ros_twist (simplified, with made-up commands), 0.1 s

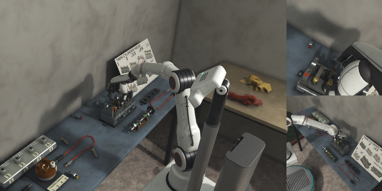R 676 -164 971, -3 13 -99, 99 14 -2, 35, tips 22 29 177, 22 107 178, 9 64 89, -15 61 80, -31 59 72. Base. Camera -359 993 2146, 47 -66 -59, -77 -64 9

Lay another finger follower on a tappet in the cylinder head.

twist: {linear: {x: -0.003, y: 0.003, z: -0.022}, angular: {x: -0.03, y: -0.03, z: -0.04}}
gripper: {position: 0.020}
thumb: {thumb_x: 0.000, thumb_y: 0.000, thumb_z: 0.000}
index: {index_x: 0.000, index_y: 0.000, index_z: 0.000}
middle: {middle_x: 0.000, middle_y: 0.000, middle_z: 0.000}
ring: {ring_x: 0.000, ring_y: 0.000, ring_z: 0.000}
little: {little_x: 0.000, little_y: 0.000, little_z: 0.000}
cmd_vel: {linear: {x: 0.000, y: 0.000}, angular: {z: 0.00}}
